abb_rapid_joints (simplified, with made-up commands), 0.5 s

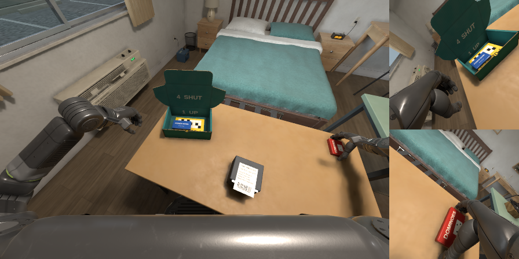R joints 40 81 -73 54 124 -23 -27, 375 -725 813, 0 0 -100, 94 -35 0, 96, tips 15 -19 119, 21 112 121, 4 113 122, -12 113 118, -29 111 98. L joints 22 56 -20 132 48 -83 32, 394 248 964, 1 1 -100, -97 26 -1, 26, tips 15 -27 124, 21 -68 125, 4 -67 125, -12 -68 121, -27 -70 109. Torso joints 329. Base. Head 0 54. Camera 71 -2 1410, 57 0 -82, 0 -100 0
T_ROB_R: MoveAbsJ [39.8,81.4,-73.0,54.2,124.3,-23.5,-27.1], v10, fine, tool0;
T_ROB_R: g_MoveTo 96.0;
T_ROB_R: Set_thumb [15.1,-18.8,119.2];
T_ROB_R: Set_index [20.9,112.2,120.7];
T_ROB_R: Set_middle [3.9,112.9,121.7];
T_ROB_R: Set_ring [-12.4,113.2,117.9];
T_ROB_R: Set_little [-28.6,110.6,98.0];
T_ROB_L: MoveAbsJ [22.1,56.0,-19.7,132.4,47.6,-82.7,31.6], v10, fine, tool0;
T_ROB_L: g_MoveTo 25.9;
T_ROB_L: Set_thumb [14.9,-26.5,124.2];
T_ROB_L: Set_index [20.6,-67.5,125.3];
T_ROB_L: Set_middle [3.6,-67.3,125.1];
T_ROB_L: Set_ring [-12.3,-67.5,121.4];
T_ROB_L: Set_little [-27.0,-69.5,109.1];
Set_torso [329.3];
Set_base [0.0,0.0,0.0];
Set_head [0.0,54.0];

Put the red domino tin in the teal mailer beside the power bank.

T_ROB_R: MoveAbsJ [39.7,81.3,-72.9,54.0,124.6,-23.5,-27.4], v10, fine, tool0;
T_ROB_R: g_MoveTo 80.2;
T_ROB_R: Set_thumb [15.0,-6.2,125.3];
T_ROB_R: Set_index [20.8,102.0,125.9];
T_ROB_R: Set_middle [4.0,104.2,125.8];
T_ROB_R: Set_ring [-12.4,99.7,121.4];
T_ROB_R: Set_little [-27.9,100.5,104.7];
T_ROB_L: MoveAbsJ [22.2,55.9,-19.8,132.4,47.6,-82.8,31.7], v10, fine, tool0;
T_ROB_L: g_MoveTo 25.7;
T_ROB_L: Set_thumb [15.2,-27.3,124.4];
T_ROB_L: Set_middle [3.6,-67.2,125.1];
T_ROB_L: Set_ring [-12.3,-67.6,121.4];
T_ROB_L: Set_little [-27.1,-69.2,109.1];
Set_base [0.0,0.1,0.0];
